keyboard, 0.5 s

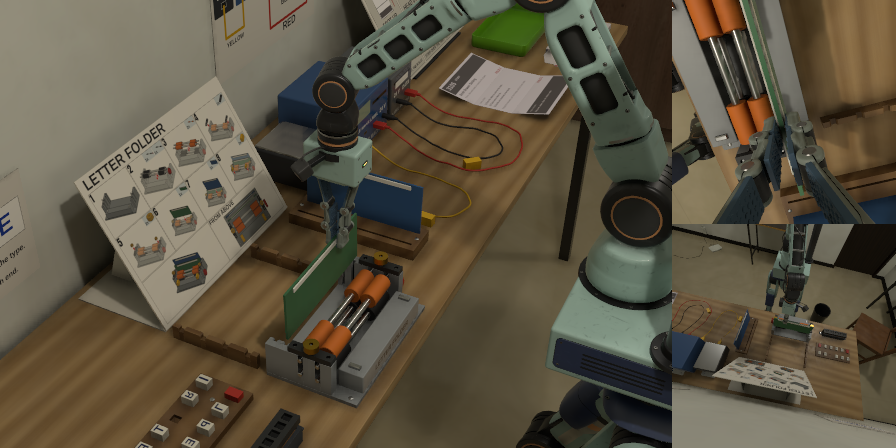R 1 980 1334, 0 100 0, -89 -1 46, 7. Base. Camera 1150, 0 58 81, 100 0 0

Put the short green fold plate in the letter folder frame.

> a2 f9 s4 j1 x7
